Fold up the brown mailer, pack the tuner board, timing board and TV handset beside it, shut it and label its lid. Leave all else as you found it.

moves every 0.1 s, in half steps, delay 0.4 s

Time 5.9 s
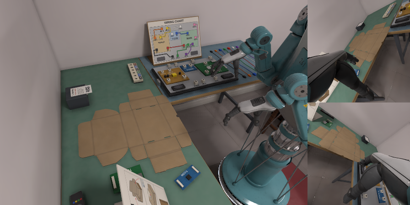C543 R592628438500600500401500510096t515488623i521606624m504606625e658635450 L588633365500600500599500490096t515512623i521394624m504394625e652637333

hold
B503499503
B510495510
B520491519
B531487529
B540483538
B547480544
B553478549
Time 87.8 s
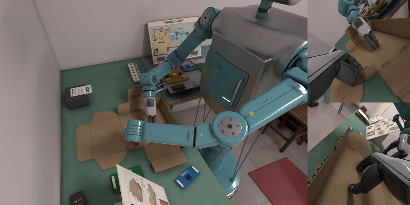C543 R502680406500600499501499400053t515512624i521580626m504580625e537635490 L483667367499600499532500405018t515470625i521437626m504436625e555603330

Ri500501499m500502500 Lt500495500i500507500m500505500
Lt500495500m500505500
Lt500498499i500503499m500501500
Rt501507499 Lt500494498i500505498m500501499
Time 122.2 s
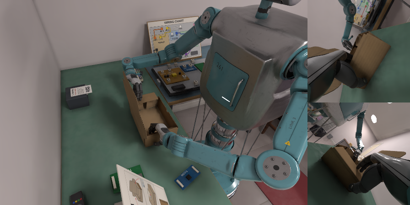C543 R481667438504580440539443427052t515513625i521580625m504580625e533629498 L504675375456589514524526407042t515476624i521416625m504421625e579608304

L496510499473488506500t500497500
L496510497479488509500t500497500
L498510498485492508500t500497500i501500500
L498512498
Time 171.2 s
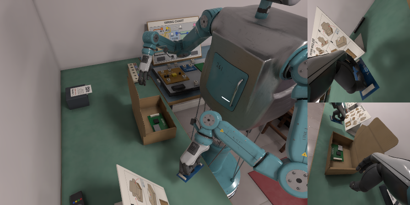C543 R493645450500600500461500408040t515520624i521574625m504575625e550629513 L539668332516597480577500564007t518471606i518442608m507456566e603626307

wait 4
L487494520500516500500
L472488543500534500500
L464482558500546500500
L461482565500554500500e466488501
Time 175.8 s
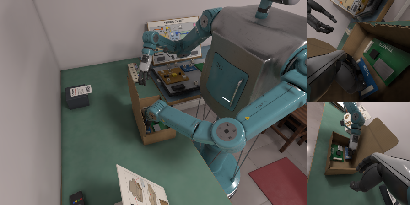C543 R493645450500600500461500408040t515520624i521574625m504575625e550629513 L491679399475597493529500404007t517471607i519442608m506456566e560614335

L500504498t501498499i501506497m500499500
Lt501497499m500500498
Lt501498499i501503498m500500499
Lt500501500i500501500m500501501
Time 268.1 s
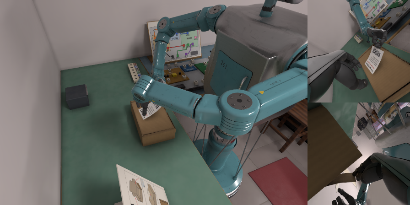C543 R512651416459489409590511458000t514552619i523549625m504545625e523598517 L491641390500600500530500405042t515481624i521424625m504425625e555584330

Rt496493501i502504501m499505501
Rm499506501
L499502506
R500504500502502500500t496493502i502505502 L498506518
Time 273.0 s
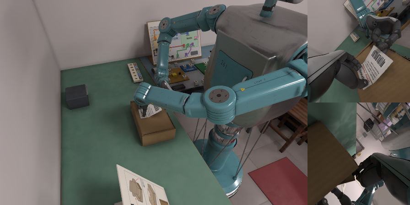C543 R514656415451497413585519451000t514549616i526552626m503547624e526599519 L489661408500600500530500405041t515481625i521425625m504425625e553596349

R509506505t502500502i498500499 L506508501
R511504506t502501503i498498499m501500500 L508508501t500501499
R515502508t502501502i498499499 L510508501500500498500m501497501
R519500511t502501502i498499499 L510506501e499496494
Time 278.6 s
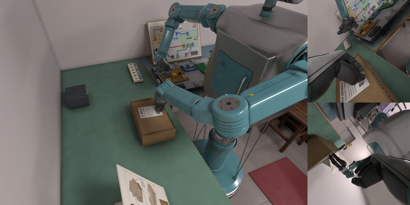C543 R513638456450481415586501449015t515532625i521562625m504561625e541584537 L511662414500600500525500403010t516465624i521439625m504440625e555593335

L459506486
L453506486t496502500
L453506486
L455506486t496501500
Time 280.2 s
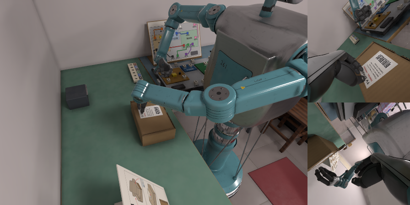C543 R512638456450481415586501449015t515532625i521562625m504561625e541584537 L490655405500600500525500403013t513468625i521440626m504439626e552592345

L543452419e542468415
L543454421e547474424
L538458428e543476437
L530468443
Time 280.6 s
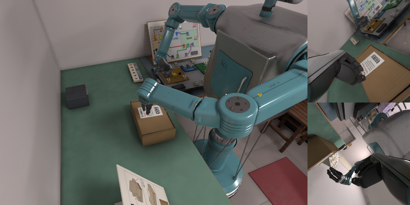C543 R513638456450481415586501449015t515532625i521562625m504561625e541584537 L498644390499600500525500403012t515467625i521440626m504439626e558586325

L519480464
hold
hold
hold
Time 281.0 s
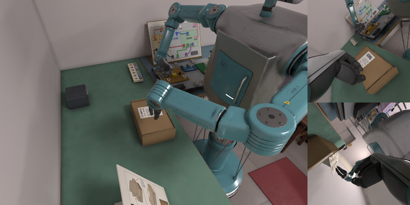C543 R513638456450481415586501449015t515532625i521562625m504561625e541584537 L506636376500600500525500403012t515467625i521440626m504439626e567580311

L500500500
hold
hold
hold
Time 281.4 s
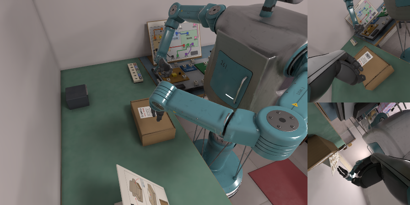C543 R513638456450481415586501449015t515532625i521562625m504561625e541584537 L507635374500600500525500403012t515467625i521440626m504439626e568580310

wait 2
R501498506t500498499i500502500m500502500 L511498491t500501500i500499500m500499500
R502496514t500493499i500507500m500508500 L525496481t500507500i500493500m500494500
R505494521t500487500i500512500m500513500 L540492471t500512500i500488500m500488500
R507492525t500483500i500516500m500516500 L549492464t500517500i500484500m500485500
R506492529t500482500i500518500m500518500 L556492457t500518500i500482500m500482500
R506490533t500481500i500519500m500518500 L560492456t500519500i500482500m500482500e560488456
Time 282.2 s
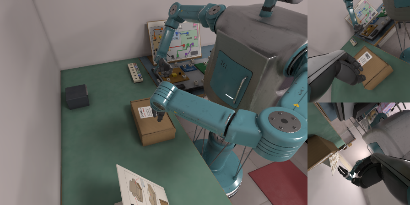C543 R513638457450481415586500449018t515530624i521564625m504563625e541584538 L509634372500600500525500403015t515468625i521438626m504438626e570580308

R506492531t500481500i500519500m500519500 L560492458t501519500i500482500m500481500
R506492527t500481500i500518500m500518500 L554492461t501518500i500482500m500481500
R505494521t500483499i500513500m501517500 L540494469t501517498i500483498m500481499
R502496514 L529496480t500513498
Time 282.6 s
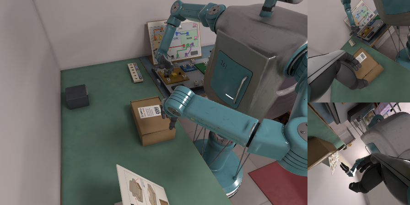C543 R514636463450481415586501449059t515510624i521584625m504584625e544581540 L521632363500600500525500403055t515488625i521418626m504418626e582578298

R501498508i500504499 L515498490i500494498
Rm500501500 Lm500498500
Li500499500
hold
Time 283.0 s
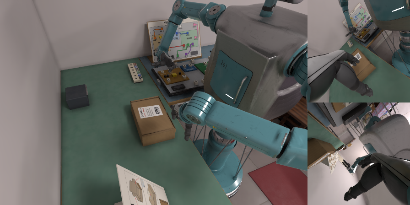C543 R515635468450481415586501449096t515489623i521603625m504605625e546579541 L530631357500600500525500403096t515509624i521397625m504396625e592577293

hold
hold
hold
hold
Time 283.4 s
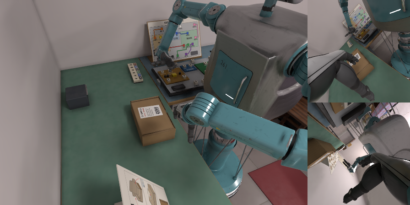C543 R515634468450481415586501449096t515488623i521606624m504606625e547579541 L531631356500600500525500403096t515513623i521394624m504393625e592577293

hold
hold
hold
hold
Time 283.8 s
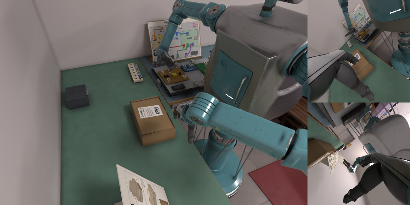C543 R515634468450481415586501449096t515488623i521606624m504606625e547579541 L531631356500600500525500403096t515513623i521394624m504393625e592577293

hold
hold
hold
hold
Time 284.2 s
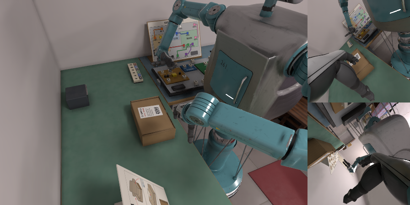C543 R515634468450481415586501449096t515488623i521606624m504606625e547579541 L531631356500600500525500403096t515513623i521394624m504393625e592577293

done
